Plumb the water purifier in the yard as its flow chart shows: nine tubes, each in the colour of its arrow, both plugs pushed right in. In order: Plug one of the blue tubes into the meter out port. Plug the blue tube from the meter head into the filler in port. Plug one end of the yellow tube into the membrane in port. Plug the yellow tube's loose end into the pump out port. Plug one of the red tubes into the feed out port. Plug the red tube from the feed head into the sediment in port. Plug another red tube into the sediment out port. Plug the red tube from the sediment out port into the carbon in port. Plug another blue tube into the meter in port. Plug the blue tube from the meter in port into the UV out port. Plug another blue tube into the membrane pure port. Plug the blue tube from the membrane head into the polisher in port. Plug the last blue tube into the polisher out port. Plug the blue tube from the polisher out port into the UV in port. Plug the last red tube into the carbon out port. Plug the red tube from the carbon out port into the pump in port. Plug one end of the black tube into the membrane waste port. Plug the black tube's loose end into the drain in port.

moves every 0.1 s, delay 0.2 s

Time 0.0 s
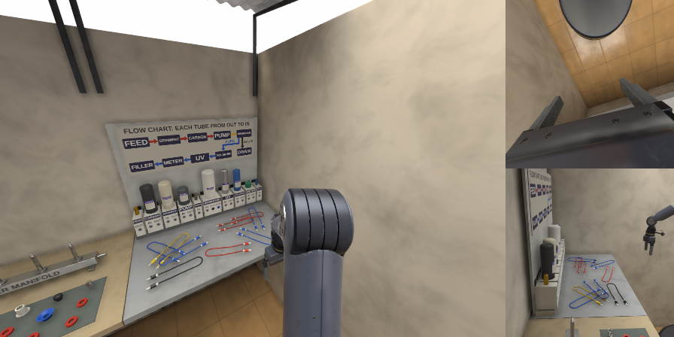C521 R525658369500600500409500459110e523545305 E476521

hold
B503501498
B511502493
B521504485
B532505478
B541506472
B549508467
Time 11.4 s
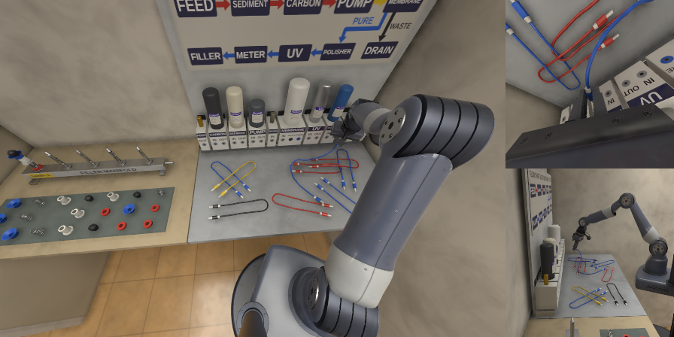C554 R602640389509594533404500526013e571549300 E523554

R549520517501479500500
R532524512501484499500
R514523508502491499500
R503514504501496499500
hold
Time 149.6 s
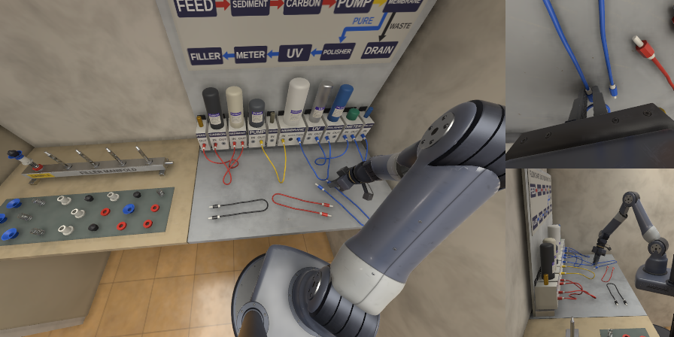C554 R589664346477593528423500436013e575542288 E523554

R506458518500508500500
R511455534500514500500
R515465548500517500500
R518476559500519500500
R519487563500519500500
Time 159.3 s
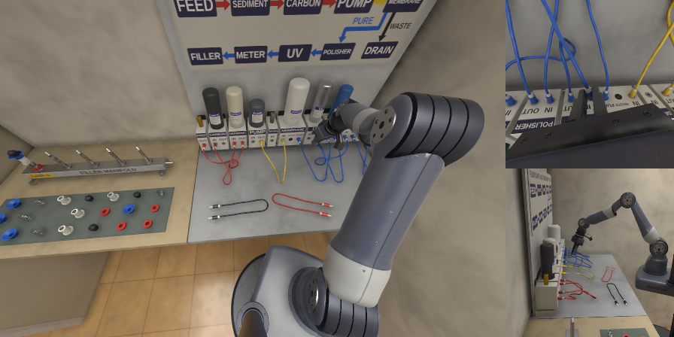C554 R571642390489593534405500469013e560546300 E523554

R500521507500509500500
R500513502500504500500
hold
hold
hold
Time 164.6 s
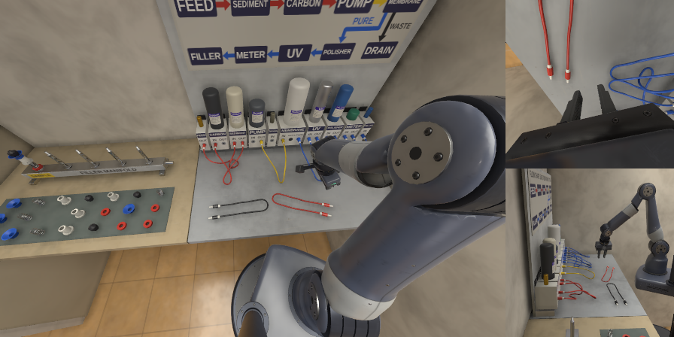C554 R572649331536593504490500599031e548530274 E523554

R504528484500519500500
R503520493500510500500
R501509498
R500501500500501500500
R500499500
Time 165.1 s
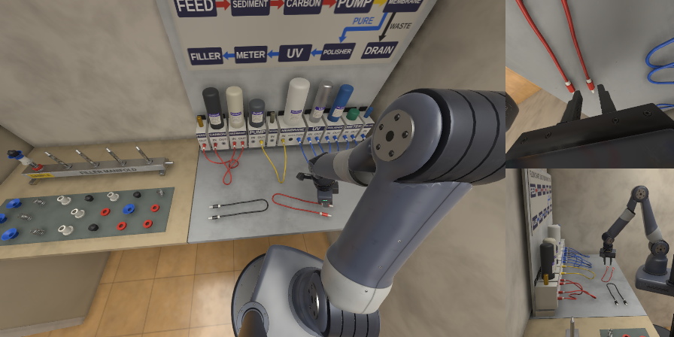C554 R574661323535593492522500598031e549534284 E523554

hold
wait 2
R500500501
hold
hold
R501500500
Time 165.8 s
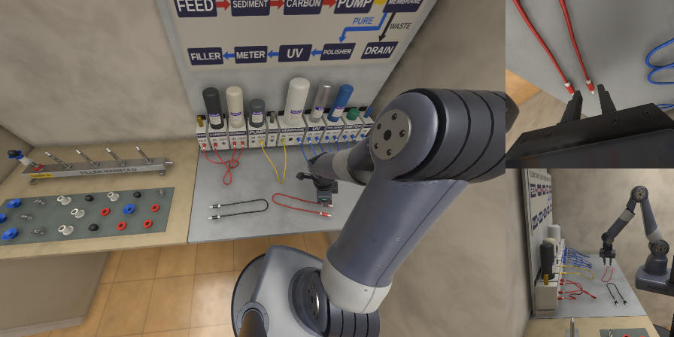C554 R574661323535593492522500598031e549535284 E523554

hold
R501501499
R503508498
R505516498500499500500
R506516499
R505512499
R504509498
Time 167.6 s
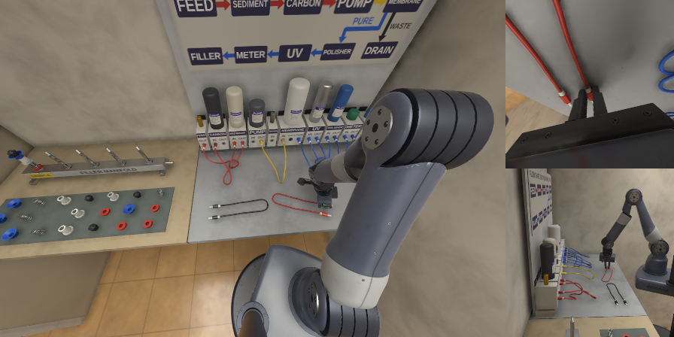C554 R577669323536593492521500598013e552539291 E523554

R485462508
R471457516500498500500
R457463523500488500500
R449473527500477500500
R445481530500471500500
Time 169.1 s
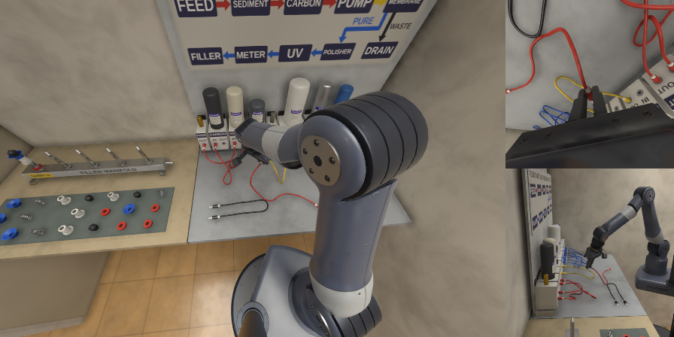C554 R503640363518593531412501548013e524538285 E523554

R442505534501467501500
R446512533500476501500
R451520532500486501500
R467525524501493501500
R484526514
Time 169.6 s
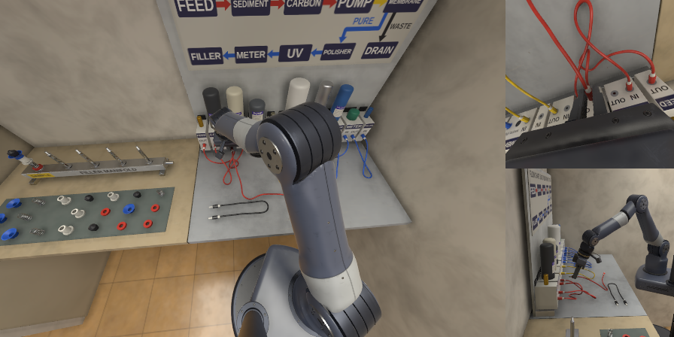C554 R471643381499594535400500495013e511552298 E523554

R497517506
hold
R502500500
hold
R501500500
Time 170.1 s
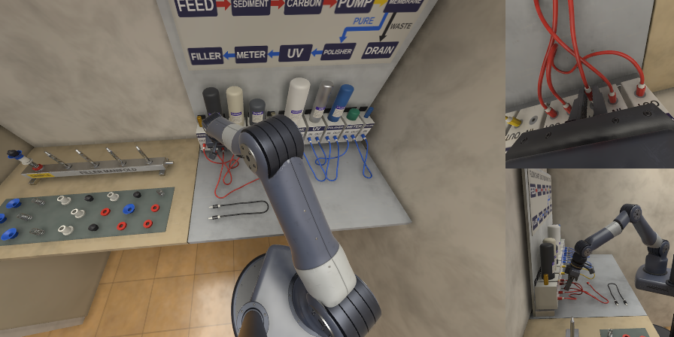C554 R464652386496593536400500491013e508558302 E523554

hold
hold
hold
hold
hold
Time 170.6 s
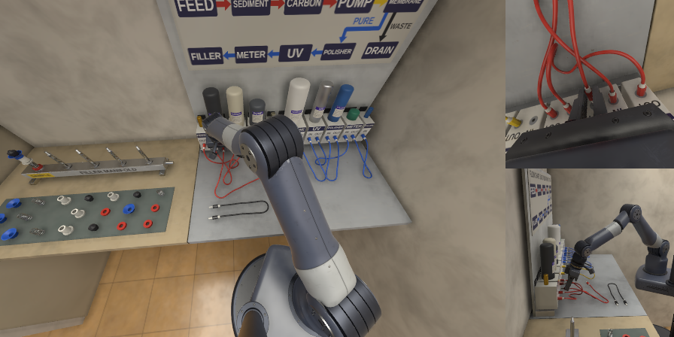C554 R464652386497593536400500491013e508559303 E523554

hold
R501499502
R501498505
R501498506
R501499506
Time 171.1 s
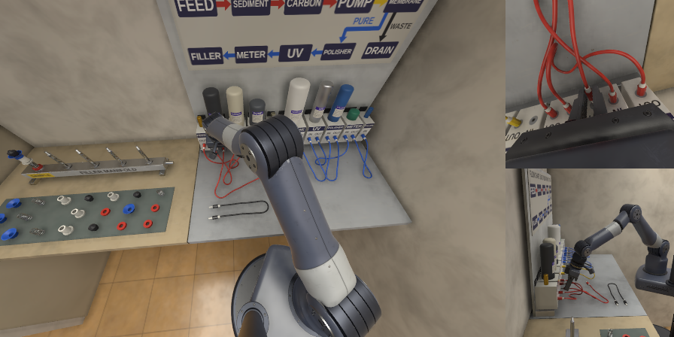C554 R464652387497593536400500491013e508559303 E523554

R500500509
R500500512
R500499513
R500499512
R500500514503500500500
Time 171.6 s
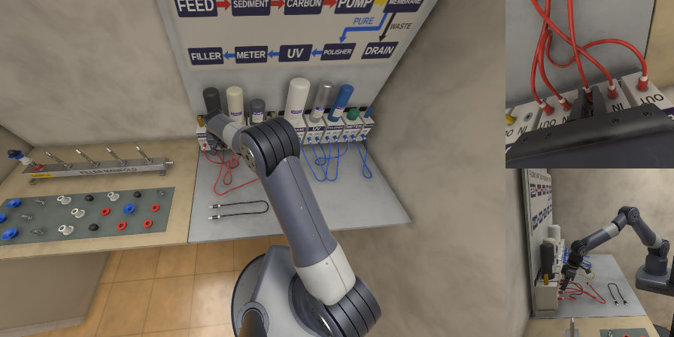C554 R464652392497594535400500491013e507563307 E523554

R500500514
R500500515
R500500516
R500500516
R500500515
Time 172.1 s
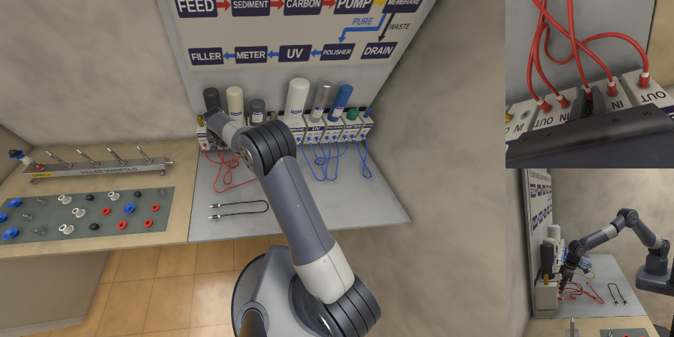C554 R464652394498594534400501491013e506566309 E523554

R500499509504500501500
R501499502
R501499499503500501500
R502499498
hold
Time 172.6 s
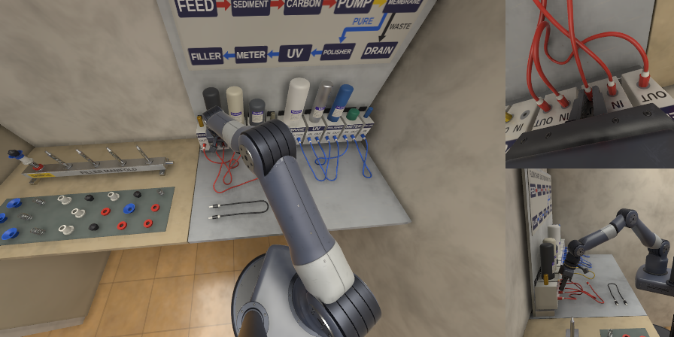C554 R464652393497594534400500491013e507564307 E523554

hold
R502499499501501500513
hold
hold
hold
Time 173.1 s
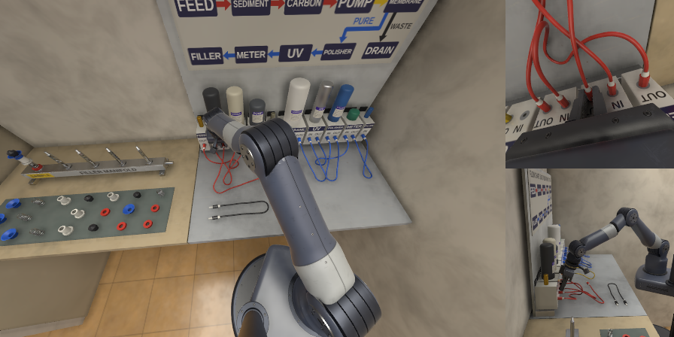C554 R464652393497593535400500492018e507563306 E523554

hold
hold
R502486492500501500500
R505473484500504500500
R513468475500514500503
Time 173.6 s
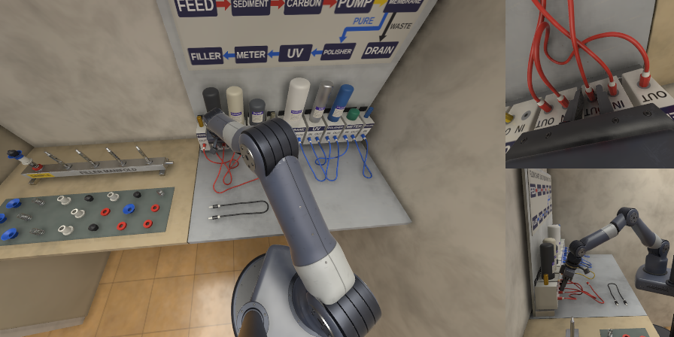C554 R464650391497593536400500492026e508561305 E523554

R523473469500524500504
R533483467500529500500
R540495466500531500500
R545505466500532500500
R548511466500534499500
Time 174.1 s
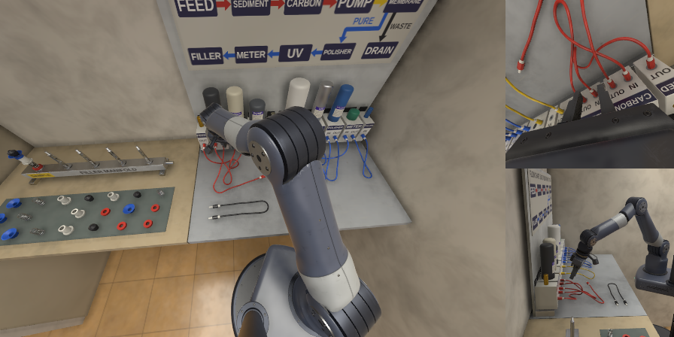C554 R478639376512593534406499535030e513547293 E523554

R549516467499535499500
R548521469499535500500
R542528474500534500500
R533533481500531499500
R521532489500522500500
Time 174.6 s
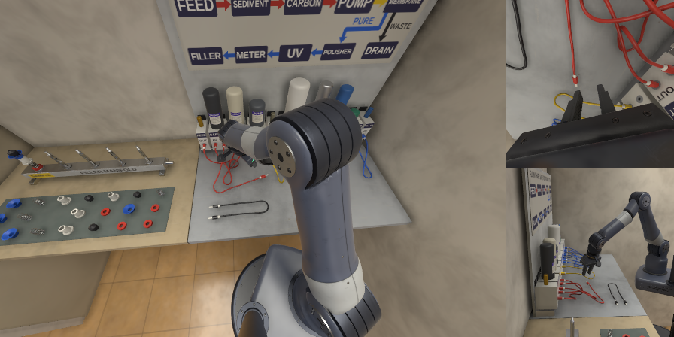C554 R503649359530593520446499584030e519543291 E523554

R510525495500511500500
R504513498500504500500
R501504499
hold
hold
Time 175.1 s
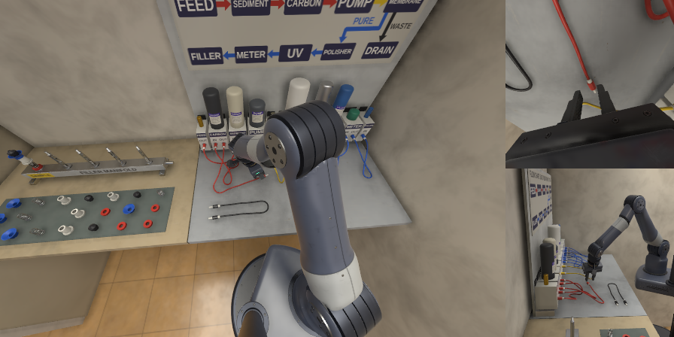C554 R509661356534593513466500594030e518547296 E523554

R502507502500495499500
R503515504500492499500
R504516503500494499500
R504512502
R504510501
R504508501
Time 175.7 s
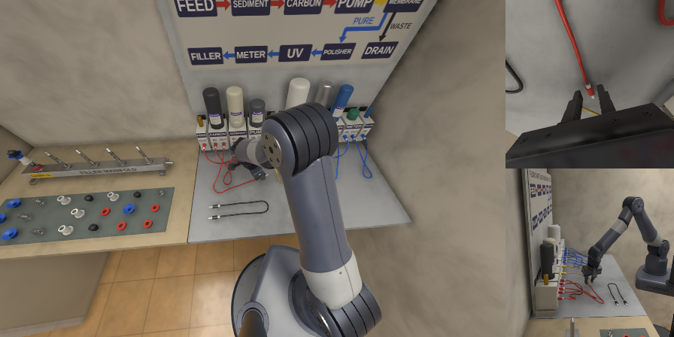C554 R510666358534593515458500591030e517550299 E523554

R503504500
R502501499501500500470
hold
hold
hold
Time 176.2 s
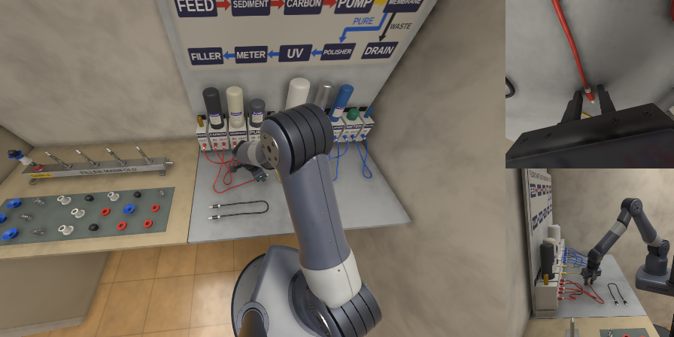C554 R511669358534593516458500591024e517551300 E523554

R501501500
hold
R501499500
R501489500
R500476501500498500500
R498460504500491501500
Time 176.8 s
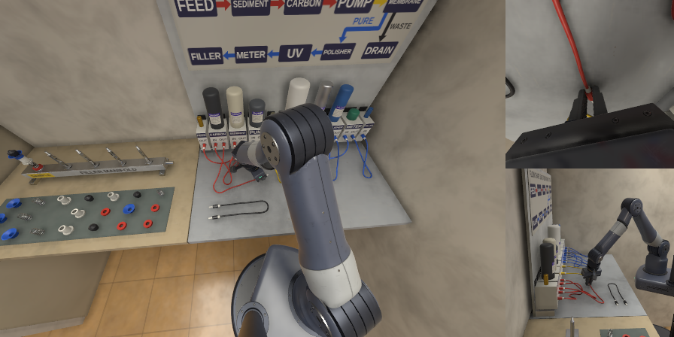C554 R511668358534593516458500591013e517550299 E523554

R497451509500484500500
R495455516500477500500
R492465522499472500500
R491475527499471500500
R491483528500472500500
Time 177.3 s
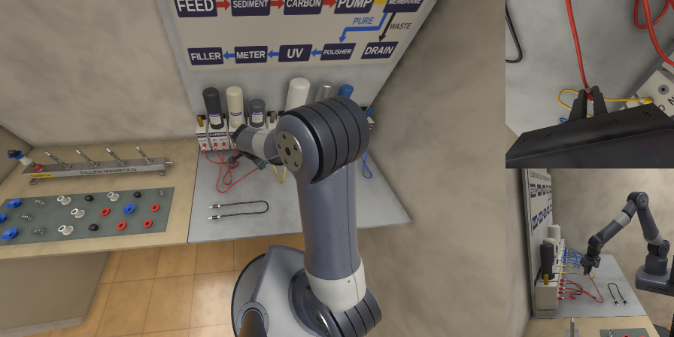C554 R509647364528593525434500575013e523541290 E523554

R491489527500472501500
R491493527500472501500
R492498526500473500500
R492503524500474500500
R494513520500475500500
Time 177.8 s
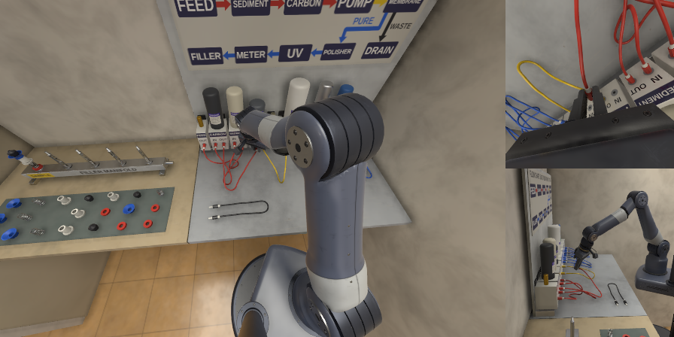C554 R503640379511593534405500531013e525543293 E523554

R496521517500477501500
R498524512500485501500
R500522507501492500500
R500513502
R500504499500499500500
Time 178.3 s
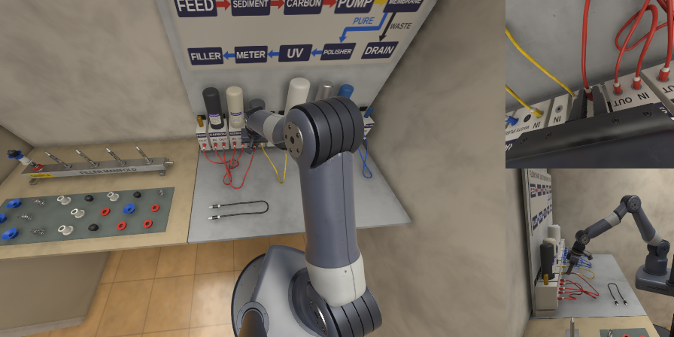C554 R501650389498593535400500493013e526549302 E523554

hold
hold
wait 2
R501498499
hold
hold
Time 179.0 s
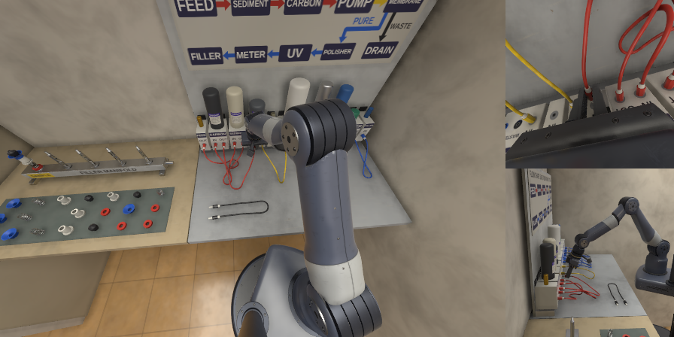C554 R500652389497593536400500491013e526550303 E523554

hold
R500499501
R500499504
R500499505
R500499506
R500499509
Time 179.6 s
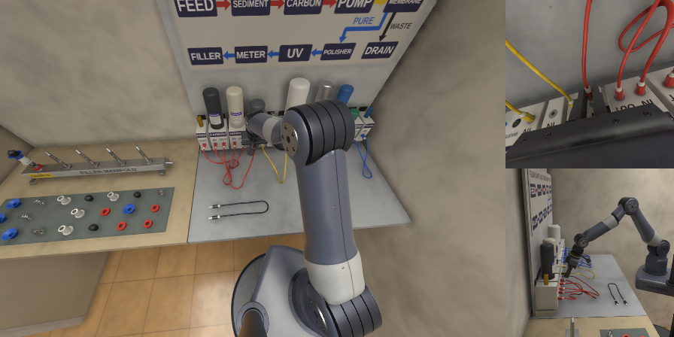C554 R500652391497593536400500491013e525551304 E523554

R500499511501500500500
R500499512
R500499512
R499499513
R499499514
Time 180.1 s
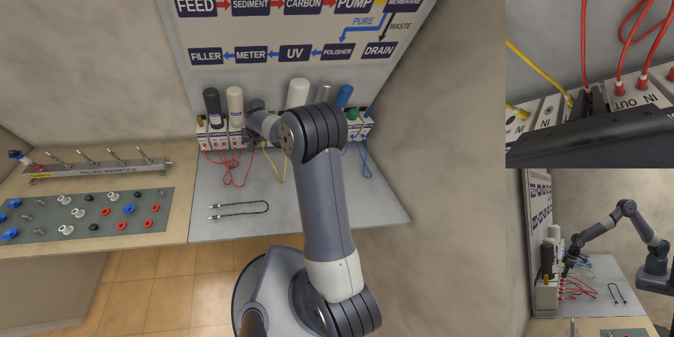C554 R500652396497594535400500492013e525554307 E523554

R499499514503500501500
R499499515
R499499516
R499499514
R500499508
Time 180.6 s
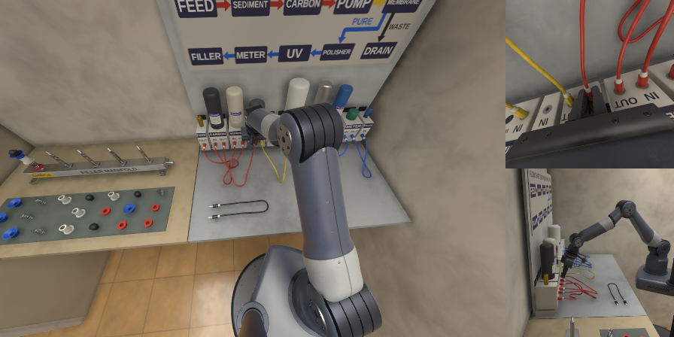C554 R500652397498594533400500492013e525555309 E523554

R500498501504500501500
R501498499
R501498498502500500500
R501498498
hold
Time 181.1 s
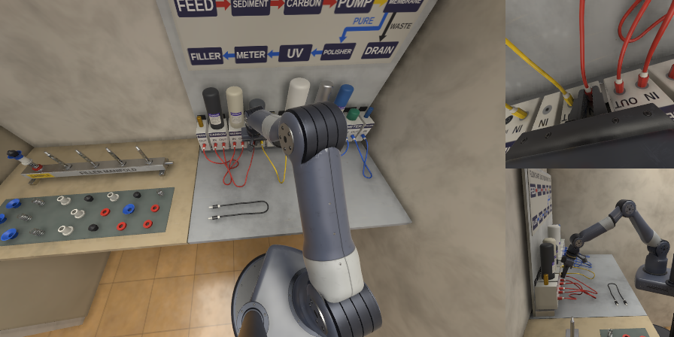C554 R500652395497594535400500492013e525554306 E523554

hold
R501498498500500500515
hold
hold
hold
R500492494501499500500
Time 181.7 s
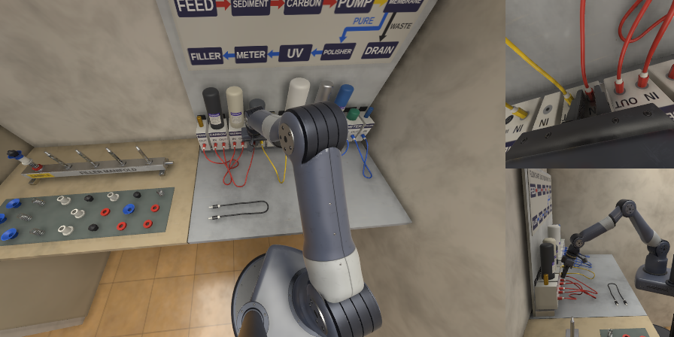C554 R500651395497593535400500491028e525553306 E523554

R499479487501497500500
R496470475500489500500
R490471461500478500500
R482478451500470500503
R476488445500467500500
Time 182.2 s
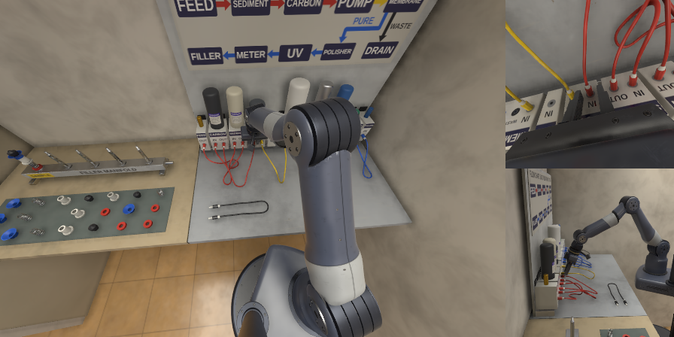C554 R499643387493593535402500479028e528544296 E523554

R473498443500467500500
R471504441500467500500
R469508440499467501503
R468512440499466501503
R469515441500465500500
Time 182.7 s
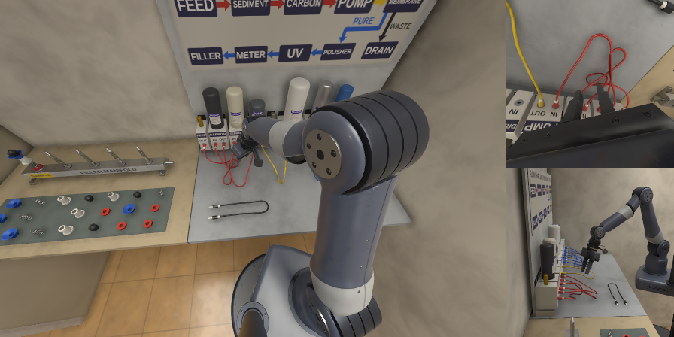C554 R484640357474593526432501427031e528535280 E523554

R469517442500464500500
R471522448499464501500
R475529457499465501500
R482531470499471500500
R490529483499482500500
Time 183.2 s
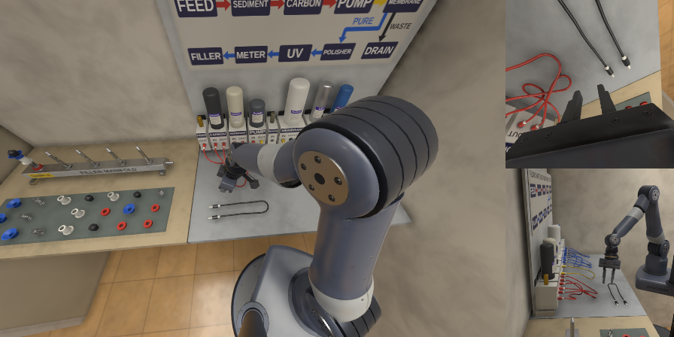C554 R468650328463593504492501400031e522536279 E523554

R496520493499491501500
R499509498
hold
hold
R497508499500500499500
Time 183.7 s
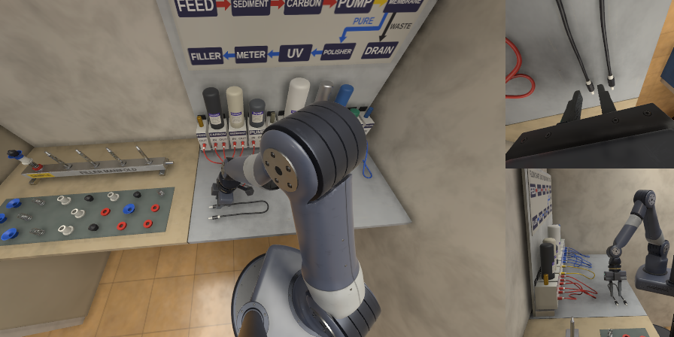C554 R463661321463593494516500401031e516540284 E523554

R494516498
R495516498
R497510498501500500500
R497508499
R497507499
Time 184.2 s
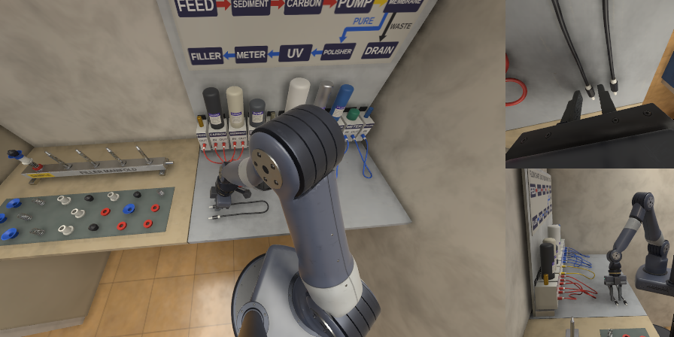C554 R461667321464593494516500401031e512543287 E523554

R499504500
R500501499500500500469
hold
hold
hold
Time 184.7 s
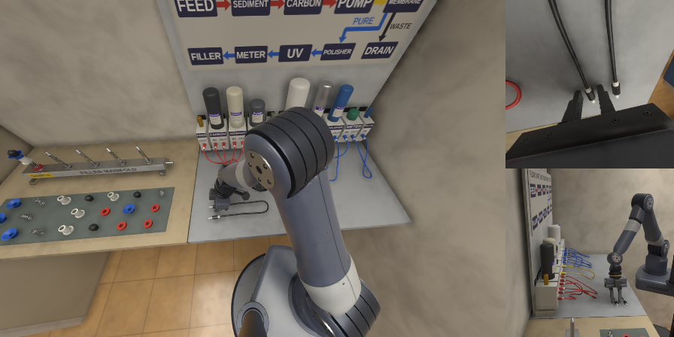C554 R460669321464593495516501401020e511545288 E523554

hold
hold
R501498500
R502486500
R504472503
R515461511500501500500
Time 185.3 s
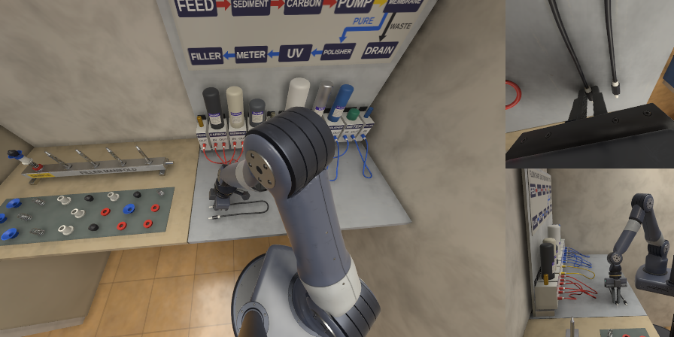C554 R460667321464593495516500401013e512543286 E523554

R527455521500503500500
R538461529500513500500
R547472536500525500500
R552481539500531500500
R553485541500534500500
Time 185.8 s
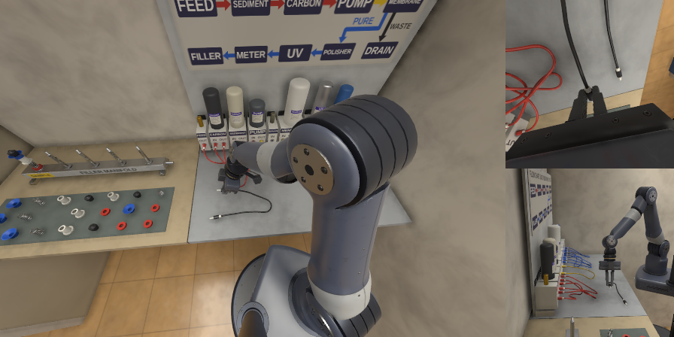C554 R476647334464593502496500400013e527535279 E523554

R553489542500535499500
R554491543500535499500
R555493543500535499500
R555494543500536499500
R555496544501536500500
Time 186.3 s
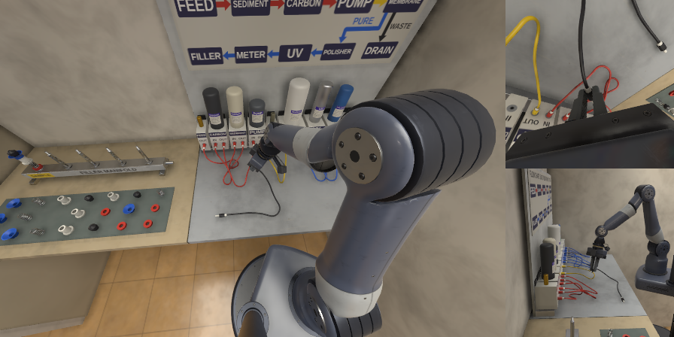C554 R505641357472593522437500423013e537533280 E523554

R554498544501535500500
R554501543500535499500
R553504543500533499500
R549512542501525499500
R542520538501515500500
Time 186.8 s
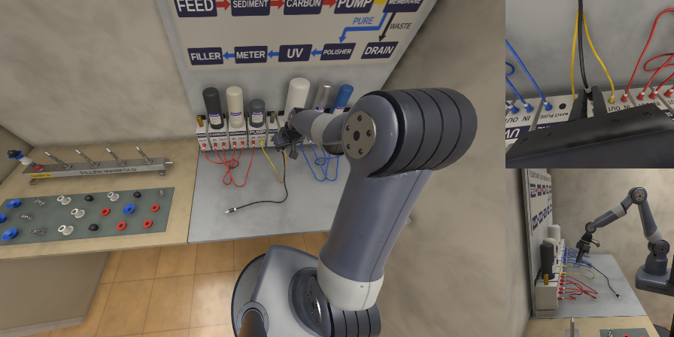C554 R535640381492594534402500478013e544538291 E523554

R527526527501507500500
R512526515
R503516506
R500505501
hold
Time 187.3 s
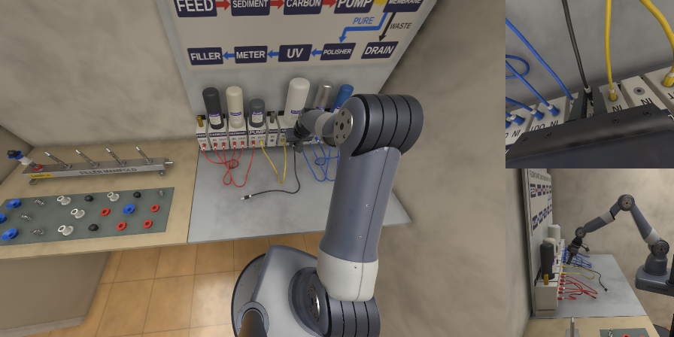C554 R548651393497593536400500492013e548548304 E523554

hold
hold
hold
hold
hold
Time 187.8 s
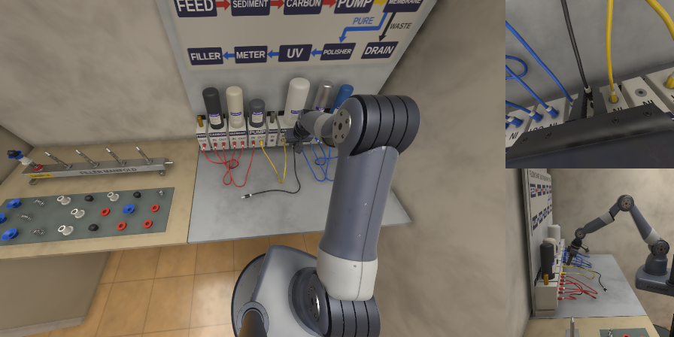C554 R548652393497593536400500492013e548548304 E523554

R500499501
R500500504
R500500506
R500499506
R499498509
